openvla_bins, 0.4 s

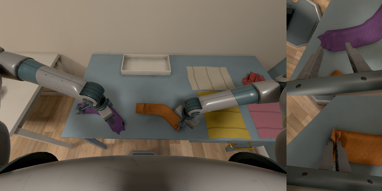R 241 194 754, 3 55 83, -63 -63 45, 7. L -190 128 657, 1 53 85, -63 -66 41, 60. Base. Head 0 58. Camera 1584, 0 -53 -85

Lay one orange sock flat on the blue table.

126 125 128 93 153 113 11 128 128 128 128 128 128 119 128 128 128 128 128
